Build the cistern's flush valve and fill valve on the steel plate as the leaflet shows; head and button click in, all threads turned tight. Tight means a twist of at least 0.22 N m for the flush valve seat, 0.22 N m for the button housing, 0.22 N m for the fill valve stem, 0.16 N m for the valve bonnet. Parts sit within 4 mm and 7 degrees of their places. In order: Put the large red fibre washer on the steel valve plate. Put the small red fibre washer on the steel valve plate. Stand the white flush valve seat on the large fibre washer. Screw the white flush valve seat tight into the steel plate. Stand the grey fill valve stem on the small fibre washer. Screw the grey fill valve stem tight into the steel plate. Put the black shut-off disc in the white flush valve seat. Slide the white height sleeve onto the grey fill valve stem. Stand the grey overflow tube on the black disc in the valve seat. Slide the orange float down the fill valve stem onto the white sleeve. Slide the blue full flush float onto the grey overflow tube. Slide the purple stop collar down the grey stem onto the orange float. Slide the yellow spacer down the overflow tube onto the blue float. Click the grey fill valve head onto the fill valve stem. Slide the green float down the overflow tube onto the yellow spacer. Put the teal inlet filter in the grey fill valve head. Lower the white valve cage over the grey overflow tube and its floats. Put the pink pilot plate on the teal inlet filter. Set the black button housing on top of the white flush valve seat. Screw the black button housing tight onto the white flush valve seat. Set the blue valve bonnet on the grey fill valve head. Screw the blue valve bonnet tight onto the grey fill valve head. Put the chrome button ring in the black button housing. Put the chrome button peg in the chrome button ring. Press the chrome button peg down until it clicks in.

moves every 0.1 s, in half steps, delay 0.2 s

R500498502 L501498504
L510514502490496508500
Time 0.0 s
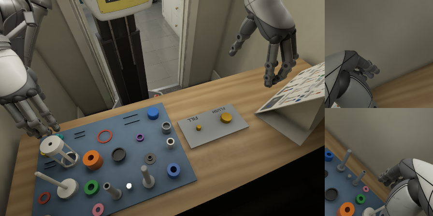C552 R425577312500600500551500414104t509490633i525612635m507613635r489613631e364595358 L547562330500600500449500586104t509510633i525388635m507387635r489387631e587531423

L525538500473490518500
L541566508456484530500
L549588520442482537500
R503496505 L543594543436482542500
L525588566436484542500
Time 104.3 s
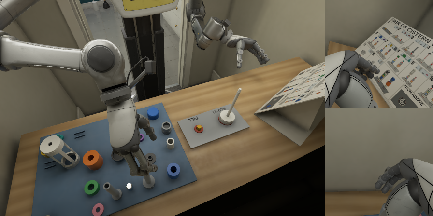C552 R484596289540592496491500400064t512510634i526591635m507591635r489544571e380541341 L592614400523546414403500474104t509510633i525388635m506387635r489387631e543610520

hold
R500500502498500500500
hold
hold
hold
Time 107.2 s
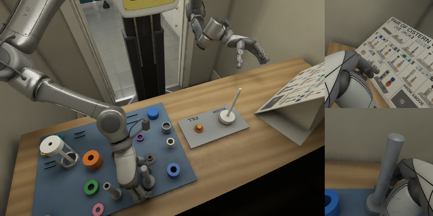C552 R482640286540591496492500400052t513517634i525585635m507586635r489544571e386568348 L592614400523546414403500474104t509510633i525388635m506387635r489387631e543610520

Rt501504500i500496500m500496500
Ri500496500m500496500
Rt501503500i500496500m500496500
Rt501503500i500496500m499496500
Rt501504500i500496500m499496500
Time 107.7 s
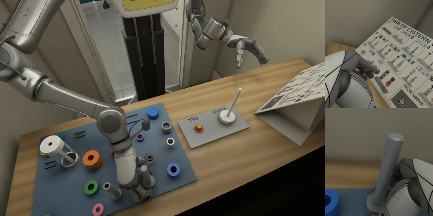C552 R481640286540591497492500400039t514524634i525577635m507580635r489544571e386568348 L592614400523546414403500474104t509510633i525388635m506387635r489387631e543610520

Rt500499500i500501500m500496500
Rm500496501
Rt500501500i500499500m500501501
Rt501509498i500495499m500498499r500500499
Rt501517497i499491499m500495498r500500497
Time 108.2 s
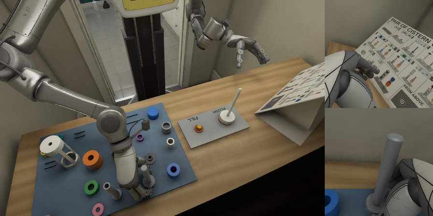C552 R481640286540591496492500400036t514524634i525576635m507576635r489544571e386568348 L592614400523546414403500474104t509510633i525388635m506387635r489387631e543610520

R500496502t502521495i499489498m499491497
R500482502t501516497i499491498m499492498r500500497
R500466502t500512497m500494498r500500497
R500454502t500513497i499492498r500500497
R506448504500496500500t501513497r500500497e493462486
R519440519500488500500t501514497r500501497
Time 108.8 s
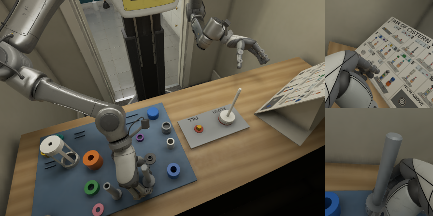C552 R481636286540591497492500400033t515526634i526575635m507575635r489544567e384565347 L592614400523546414403500474104t509510633i525388635m506387635r489387631e543610520

R539438539500478500500t501515496r500501497
R562454566500468500500t500514497r500501497
R581474585500460500500t500514497e527484481
R590490595500456500500t500513497r500501498
R592496596500454500500t500516496i499491498m499494498
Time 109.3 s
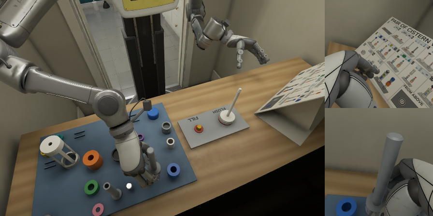C552 R491624296541591503509500400033t515526634i526575635m507575635r489545562e385558344 L592614400523546414403500474104t509510633i525388635m506387635r489387631e543610520

R592502598502454500500t501518496i499490498m499493498r500502499
R592500598502452500500t501520495i499489497m500492498e559500478
R589502593500454500500t501519495e563496476
R583504587500458498500t501519495e565496478
R569514575500464498500t501519495e561506486
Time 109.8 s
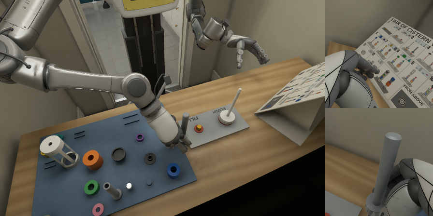C552 R512624319536592518544500410032t515526634i526575635m507575635r489547560e396559340 L592614400523546414403500474104t509510633i525388635m506387635r489387631e543610520

R554522556500472500500t501519495
R533532533500482500500t501519495
R513534519t501519495
R502524508502498498500t501519495
Rt500513497i498493498m499495498
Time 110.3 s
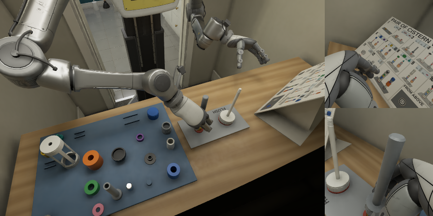C552 R528629336529592527568500427032t515526634i526574635m507575635r489547560e410562337 L592614400523546414403500474104t509510633i525388635m506387635r489387631e543610520

Rt500513497
Rt500513497
Rt500513497
Rt500513497m500495499
R498498500t500513497
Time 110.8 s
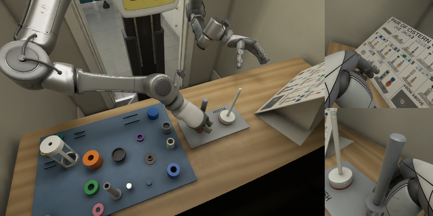C552 R528631336530591528568500427033t515526634i525575635m506575635r489547560e410564338 L592614400523546414403500474104t509510633i525388635m506387635r489387631e543610520

Rt500513497
Rt499513497
R498498502t499513497
Rt499513497
Rt499513497
R500500500498500502500t499513497
R502502500496500504500t499513497
R502504500496500504500t499513497
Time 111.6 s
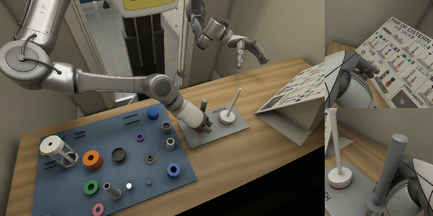C552 R528631336530591528568500427033t515526634i525575635m507575635r489547560e410564338 L592614400523546414403500474104t509510633i525388635m506387635r489387631e543610520

R502506500496500504500t499513497
R502510502t499513497
R502512502t499513497
R500514502t498513497
R498514500t498513497
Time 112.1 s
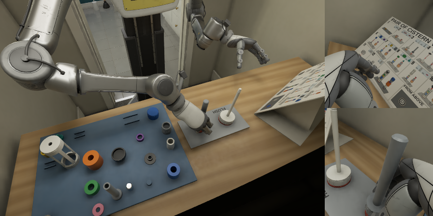C552 R529633336527593525568500427033t515526634i525575635m507575635r489547560e412564338 L592614400523546414403500474104t509510633i525388635m506387635r489387631e543610520

R498510502t498513497
Rt498513497i500492499
Rt498514497
Rt498513497
Rt498513497
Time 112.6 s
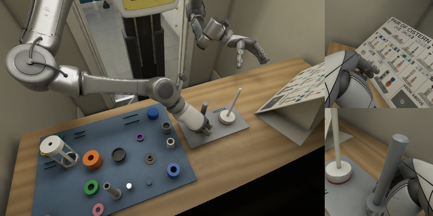C552 R529636336527593525568500427033t515526634i526575636m507575635r489547560e412566339 L592614400523546414403500474104t509510633i525388635m506387635r489387631e543610520

Rt498513497e498512506
Rt498514497e491542522
R500500502t498514497e487568540
Rt498515496e488580550
Rt498517496i498491498m500494498e494582556
Rt498519495i498490497m500493497e500584560
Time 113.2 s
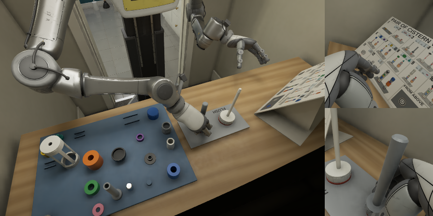C552 R529636336527593525568500427033t514526634i526575636m507575635r489547560e409578345 L592614400523546414403500474104t509510633i525388635m506387635r489387631e543610520

Rt498520495e508582564
Rt498520495m500493498e510566554
Rt498520495
Rt498520495
Rt498518495
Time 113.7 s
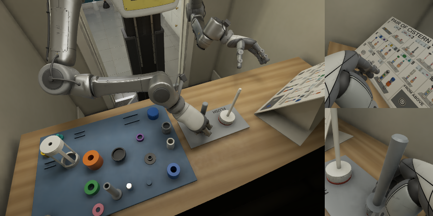C552 R529636336527593526569500427032t515526634i525575635m507575635r489547560e410594358 L592614400523546414403500474104t509510633i525388635m506387635r489387631e543610520

Rt497513497i499493499m500496499
Rt497513497
R498500502500520500500t497515497i499492499m500495499
R498500504500548500500t497517496i499491498m500494498
R496500508498578500500t498519495i499490497m500493498
R498500510498598500500t498520495
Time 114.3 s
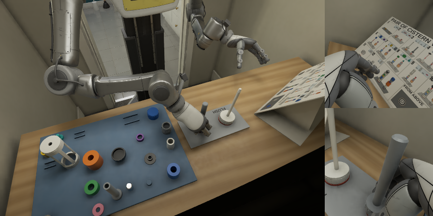C552 R529636336531593521557500418033t514526634i526574636m507575635r489547560e412599363 L592614400523546414403500474104t509510633i525388635m506387635r489387631e543610520

R500500510498608500500t498520495e604574608
R500500510500612502500t498519495e622550597
R502500510500614502500t498519495e639528587
R504500510498612502500t498519495e642506565
R504500508498598502500t498520495e619482522
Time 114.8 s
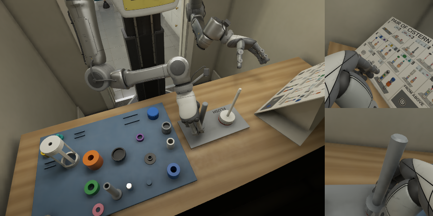C552 R529637336536593489469501405032t515526634i526574635m507575635r489547560e437615388 L592614400523546414403500474104t509510633i525388635m506387635r489387631e543610520

R504500506498580502500t498519495e591468487
R502498504500550502500t497519495e555474480
R500498502500522502500t497518495
Rt497519495
Rt497519495
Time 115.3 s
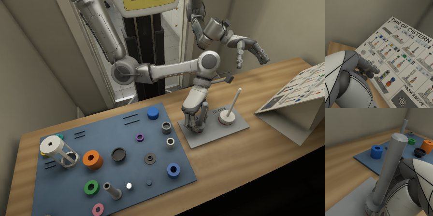C552 R529637337523593471422500437032t515527634i526575635m507575635r489547560e456611389 L592614400523546414403500474104t509510633i525388635m506387635r489387631e543610520

Rt497513496i499492498m500494498
Rt499505499i499497499m500498499
Rt500499500i499500500m499500500e496496488
Ri500501500m500501500
Rt500499500
R498500500i500501500m500501500
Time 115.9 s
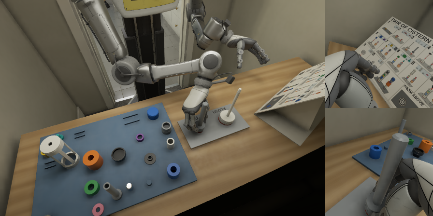C552 R529637337523593471422499437035t514525634i525577635m507577635r489547560e456610388 L592614400523546414403500474104t509510633i525388635m506387635r489387631e543610520

Rt500498500i500502500m500502500
Rt499496500i500504500m500504500
Ri500502500
Ri500501500r500498504
R498498502500498500500r500497507
R496498502498480496500r500497507e465500477
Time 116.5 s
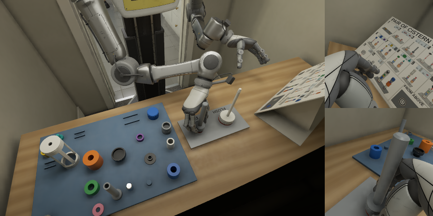C552 R529637336522593471422499437043t514521634i526580635m507581635r489547560e456610388 L592614400523546414403500474104t509510633i525388635m506387635r489387631e543610520

R494498500494456494500r500499506
R490498496496428494500r500500504e390500446
R490500496500408496500r500500503e372492441
R492498494500396498500e364478435
R496498494500392498500e371460429
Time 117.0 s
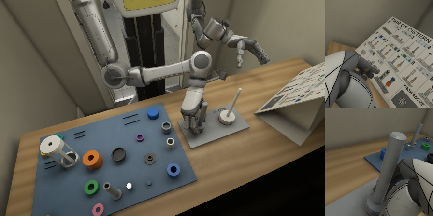C552 R529637336532592476442499418044t514521634i526580635m507581635r489544570e443611382 L592614400523546414403500474104t509510633i525388635m506387635r489387631e543610520

R498496494500392498500
R498496494502394498500e399414408
R498496494502394498500
R500496494502394498500e454368390
R502494494502398496500
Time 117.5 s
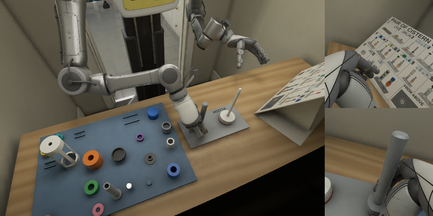C552 R529637336537592511530500405044t514521634i526580635m507581635r489544571e414599362 L592614400523546414403500474104t509510633i525388635m506387635r489387631e543610520

R502492494504406496500
R502492494504422498500
R500492490502440500500e575352433
R500494490500448500500e569414465
R502494496500446500500e558480490
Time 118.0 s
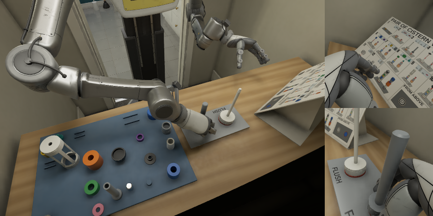C552 R529637336515591538593500464044t514521634i526580635m507581635r489544571e418556334 L592614400523546414403500474104t509510633i525388635m506387635r489387631e543610520

R504494504500438500500
R506494504500424500500
R508496504502410500500
R510496508502400502500
R510494510502396502500
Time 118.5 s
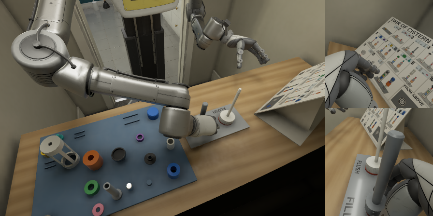C552 R529637335496592539599500510044t514521634i526580635m507581635r489544571e430557334 L592614400523546414403500474104t509510633i525388635m506387635r489387631e543610520

R506494508500408502500e664492548
R504496510502426502500e644486555
R500496506500456502500
R498496504500480502500
hold
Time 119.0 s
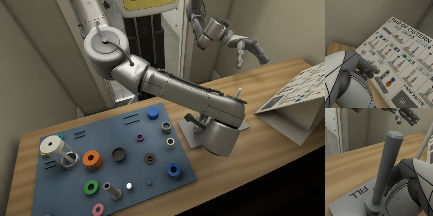C552 R530637336468591525559499581044t514521634i526580635m507581635r489544571e469559345 L592614400523546414403500474104t509510633i525388635m506387635r489387631e543610520

hold
Rt500501500i500499500m500499500
Rt501505500i500495500m500495500
hold
Ri500495500m500495500
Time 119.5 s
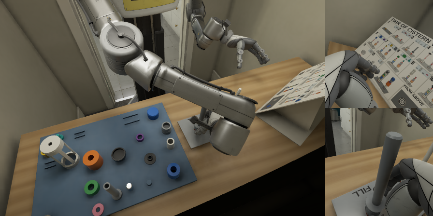C552 R530637335466591523555500583044t514521634i526580635m507581635r489544571e471558346 L592614400523546414403500474104t509510633i525388635m506387635r489387631e543610520

Rt500499500i500495500m500495500
Ri500499500m500495500
Rt500505499i499498499m499499499
Rt501512498i499496499m499498499r500500498
Rt501517497i499493499m499495498r500500497
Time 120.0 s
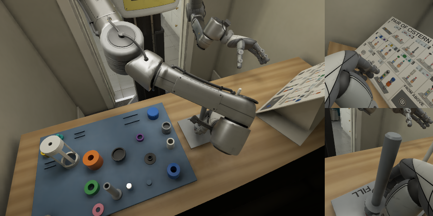C552 R530637336466591523555500583036t514522634i526575635m507574636r489544571e471558346 L592614400523546414403500474104t509510633i525388635m506387635r489387631e543610520

Rt501515497m500494498r500500497
R498498502500504500500t501514497i499492498m500493498r500500497
R496498502500524500500t501514497r500500497
R494498500500552500500t501514497i499492498r500500497
R490498498498580498500t501515497r500501497
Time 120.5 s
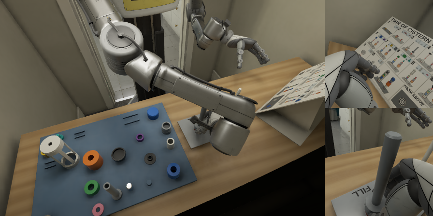C552 R530637336467591525560500580033t514525634i526574635m507574635r489544566e467559344 L592614400523546414403500474104t509510633i525388635m506387635r489387631e543610520

R488500496498602498500t501515497r500501497e332498450
R488500498500610498500t501515497r500501497e337484462
R488500500500606498500t501515497r500501497e365466473
R490500502500588496500t500514497e409452479
R492500502500568496500t500514497r500501499e447446484
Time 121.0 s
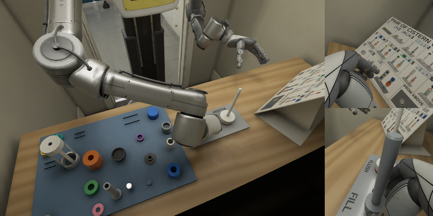C552 R529637335494592540600502510033t514525634i526574635m507574635r489545562e431556333 L592614400523546414403500474104t509510633i525388635m506387635r489387631e543610520

R494498504500552496500t500514497e466466491
R496498508502544498500t500514497
R496500510502548498500t500514497
R496500510500562498500t500514497
R494500512498580498500t500514497
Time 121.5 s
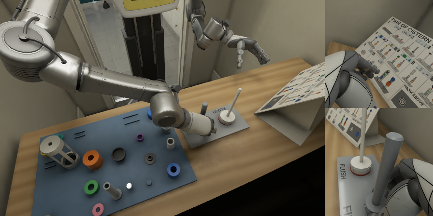C552 R529637335514591538592501461033t514525634i526574635m506574635r489546561e417555334 L592614400523546414403500474104t509510633i525388635m506387635r489387631e543610520

R494500512498600498500t500514497
R496500512498612498500t500513497e508662616
R498500512498616498500t500513497e550636612
R500500512498616498500t499513497i498491498e586612603
R502498512498616500500t499513497e614590598
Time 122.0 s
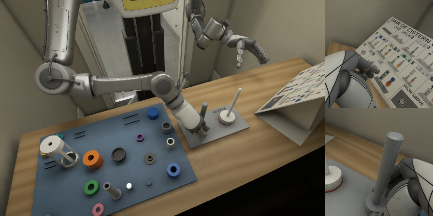C552 R528637336538592513532500405033t515526634i526575636m506575635r489546561e412595359 L592614400523546414403500474104t509510633i525388635m506387635r489387631e543610520

R504498510498604500500t499513497e623564585
R504498510498586502500t499514497i499492498e614538568
R502498508498558502500t499514497e580518545
R502498506498528502500t499514497
Rt499513497
